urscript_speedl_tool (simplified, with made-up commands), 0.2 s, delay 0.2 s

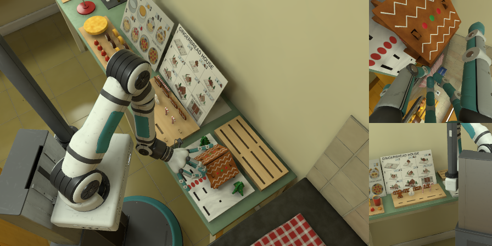R -1 1214 481, 82 50 -26, 24 -72 -65, 11, tips 0 -14 146, 105 -34 136, 8 11 146, -8 11 147, -98 -32 140. Base. Camera 1370, -5 86 50, 100 6 0

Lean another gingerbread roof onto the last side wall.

speedl(in_tool([0.003, 0.000, -0.001, 0.00, -0.01, 0.02]), a=5)
rq_move(231)
set_thumb([0.000, 0.000, 0.000])
set_index([0.006, 0.000, -0.004])
set_middle([0.000, 0.000, 0.000])
set_ring([0.000, 0.000, 0.000])
set_little([-0.013, -0.006, -0.015])
set_base([0.000, 0.000, 0.00])
